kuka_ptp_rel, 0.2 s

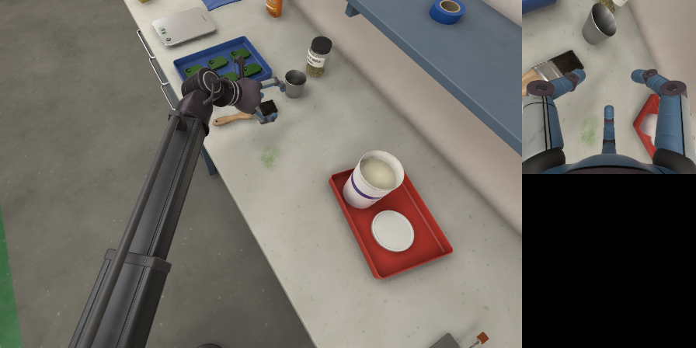R joints 39 221 243 -43 -58 128, 760 -768 1010, 4 -79 -62, -91 -29 31, 74, tips 0 -46 147, 39 22 147, -38 22 147. Torso joints 682. Camera 321 -469 1607, 37 -23 -90, -49 -87 2

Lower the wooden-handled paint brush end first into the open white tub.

PTP_REL {A1 -1.89, A2 18.6, A3 18.3, A4 -3.34, A5 -5.24, A6 3.00}
GRIP(78.0)
